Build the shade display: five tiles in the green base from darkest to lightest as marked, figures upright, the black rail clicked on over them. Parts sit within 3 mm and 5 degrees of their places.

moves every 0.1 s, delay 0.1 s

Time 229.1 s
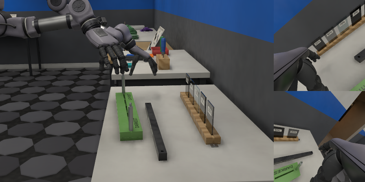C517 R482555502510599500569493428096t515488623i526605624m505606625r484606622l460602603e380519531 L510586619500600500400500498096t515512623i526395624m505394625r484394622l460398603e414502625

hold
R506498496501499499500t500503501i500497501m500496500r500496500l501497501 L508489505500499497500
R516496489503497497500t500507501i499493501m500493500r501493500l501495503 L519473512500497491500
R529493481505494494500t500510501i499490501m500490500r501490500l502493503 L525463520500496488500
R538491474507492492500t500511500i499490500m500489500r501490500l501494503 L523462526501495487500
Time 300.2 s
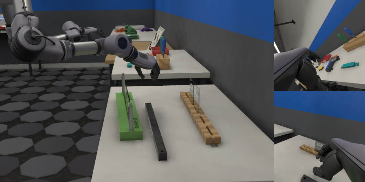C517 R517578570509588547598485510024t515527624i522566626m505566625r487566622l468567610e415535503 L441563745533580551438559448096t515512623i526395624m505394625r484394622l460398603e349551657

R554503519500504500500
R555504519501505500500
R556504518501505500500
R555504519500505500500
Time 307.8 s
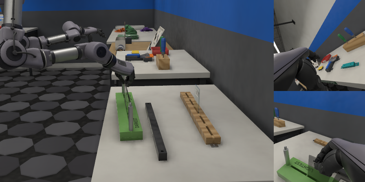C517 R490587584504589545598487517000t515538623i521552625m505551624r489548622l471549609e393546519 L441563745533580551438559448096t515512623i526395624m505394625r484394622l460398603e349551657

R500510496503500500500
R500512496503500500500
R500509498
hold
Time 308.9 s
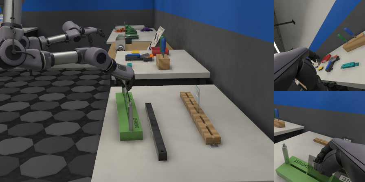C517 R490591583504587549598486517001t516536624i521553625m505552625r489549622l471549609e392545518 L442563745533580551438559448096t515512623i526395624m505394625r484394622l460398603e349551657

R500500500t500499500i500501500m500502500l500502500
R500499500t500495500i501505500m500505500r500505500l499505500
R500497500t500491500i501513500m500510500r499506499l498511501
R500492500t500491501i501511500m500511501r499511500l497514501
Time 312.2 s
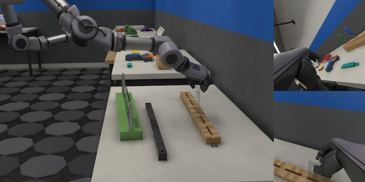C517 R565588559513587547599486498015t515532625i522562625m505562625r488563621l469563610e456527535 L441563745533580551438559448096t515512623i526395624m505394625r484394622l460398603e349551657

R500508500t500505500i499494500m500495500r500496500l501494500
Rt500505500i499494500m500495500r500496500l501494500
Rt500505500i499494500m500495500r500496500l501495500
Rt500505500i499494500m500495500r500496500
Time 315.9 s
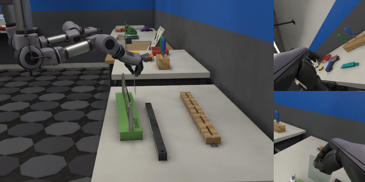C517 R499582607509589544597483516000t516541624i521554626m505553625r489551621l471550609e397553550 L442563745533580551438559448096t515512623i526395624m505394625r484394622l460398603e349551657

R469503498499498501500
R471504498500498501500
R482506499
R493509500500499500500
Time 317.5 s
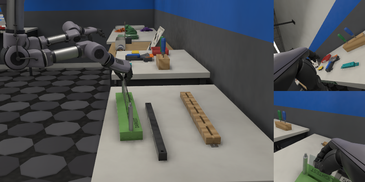C517 R487590606506587549597484518000t516541624i521554625m505553625r489551621l471550609e386551546 L441563745533580551438559448096t515512623i526395624m505394625r484394622l460398603e349551657

hold
R500502500
hold
hold
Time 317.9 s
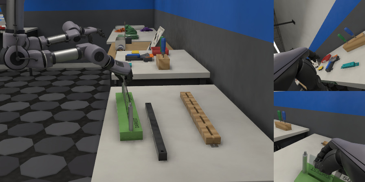C517 R487591605506587550597483518000t516541624i521554625m505553625r489551621l471550609e386551545 L442563745533580551438559448096t515512623i526395624m505394625r484394622l460398603e349551657

Rt502521491i499486494m500497499r500497499
R500502500t501507498i500495499m500499500r500499500
Rt500499500i500501500m500501500r500501500
Rl500501500
R499501500m500501500r500501500l500502500
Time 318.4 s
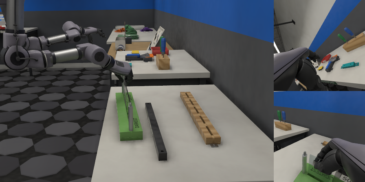C517 R487591605506587550597483518001t516539624i521556626m505554625r489551621l471550609e386551545 L442563745533580551438559448096t515512623i526395624m505394625r484394622l460398603e349551657

Rt499500500i500501500m500501500r500501500
Rt500498500i500503500m500503500r500503500l499504500
R500498500t499493500i501507500m500507500r499507500l498507500
R500490500t499489499i501510499m500510500r499510500l498510500
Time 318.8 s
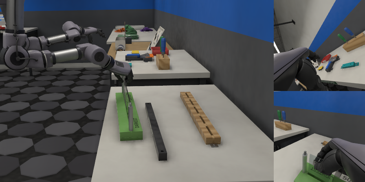C517 R487591605506587550597483518007t516536624i522559626m505557625r489555621l470554609e386551545 L441563745533580551438559448096t515512623i526395624m505394625r484394622l460398603e349551657

R500481500t499488500i501510500m500512501r499514500l497513501
R502468497499500501500t500488500i501510500m500512500r499509500l497515501
R504460491498500502500t500489500i501510500m500512500r499513500l497512501
R512469474495500504500t500492500r499510500l498509500
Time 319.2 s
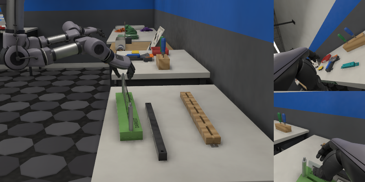C517 R487582604505587549597484518032t515524624i523570625m505570625r487567621l467569610e386551544 L441563745533580551438559448096t515512623i526395624m505394625r484394622l460398603e349551657

R518487458492500506500l499506499
R522496449491500508500
R523499447490501508500
R522499448490501508500
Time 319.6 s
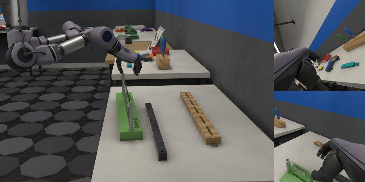C517 R494576587497592539598495518044t515517624i523576625m505577625r487576621l466577609e400548525 L442563745533580551438559448096t515512623i526395624m505394625r484394622l460398603e349551657

R522500448490501508500
R522499449491500507500
R522500447493500505500
R522499447495501503500
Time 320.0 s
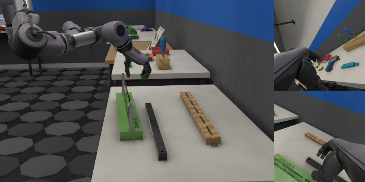C517 R503576565487595527598508517044t515517624i523576625m505577625r487577621l466577609e417532500 L442563745533580551438559448096t515512623i526395624m505394625r484394622l460398603e349551657

R521500447496501503500
R521500448
R522501447498501501500
R521507448497501501500
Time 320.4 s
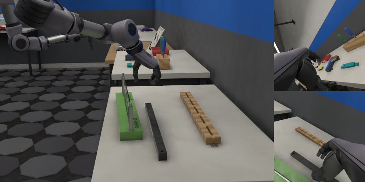C517 R511576542484596523598513516044t515517624i523576625m505577625r487577621l466577609e429506483 L442563745533580551438559448096t515512623i526395624m505394625r484394622l460398603e349551657

R520516453497501502500
R515531464496501503500
R509544478494501504500
R503552493494500505500
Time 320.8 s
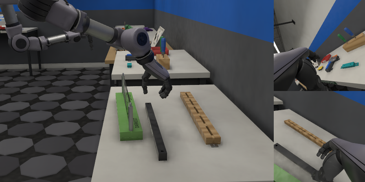C517 R519588523480596518597518513044t515517624i523576625m505577625r487577621l466577609e431509485 L442563745533580551438559448096t515512623i526395624m505394625r484394622l460398603e349551657

R501550501494500504500
R500537504495500503500
R499526503496500502500
R500513501
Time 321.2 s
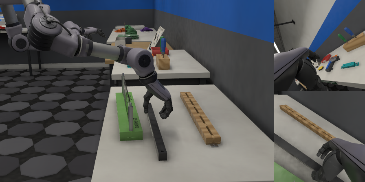C517 R519603523475596513596524512044t515517624i523576625m505577625r487577621l466577609e431525498 L441563745533580551438559448096t515512623i526395624m505394625r484394622l460398603e349551657

hold
R500500500
hold
hold
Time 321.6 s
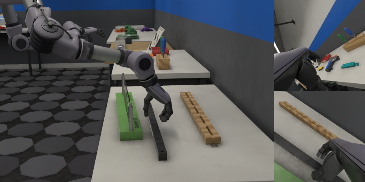C517 R519605523475596511596524512044t515517624i523576625m505577625r487577621l466577609e431527501 L442563745533580551438559448096t515512623i526395624m505394625r484394622l460398603e349551657

hold
R500510500t500504500i500497500m500497500r500497500l501495500
R500519500t500505500i500496500m500495500r500496500l501494500
R500522501t500505500i500496500r500496500l501494500
R500519500t500504500i500496500m500496500r500496500l501495500
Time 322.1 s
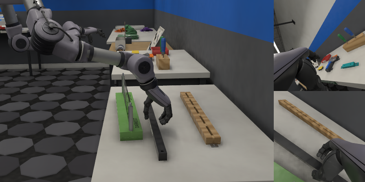C517 R518609523475596511596524512039t515520624i523574625m505574625r487574621l466573609e431530504 L442563745533580551438559448096t515512623i526395624m505394625r484394622l460398603e349551657

R500513499t500503500i500496500m500496500r500496500l501495500
R500508500t500503500i500496500m500496500r500496500l501495500
Rt500503500i500496500m500496500r500496500l501496500
Rt500504500i500496500m500496500r500496500l501496500
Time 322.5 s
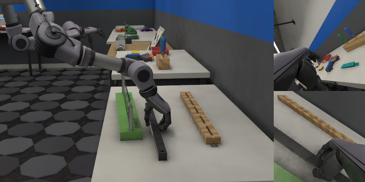C517 R519615523475596511596524512028t515525624i522568625m505568625r487569621l468566609e432532509 L441563745533580551438559448096t515512623i526395624m505394625r484394622l460398603e349551657

Ri500496500m500496500r500496500l501496500
Rt500499500i500501500m500496500r500496500l501496500
Rt501510498i500495499m500498499r500496500l500499500
Rt502522493i499490497m500496498
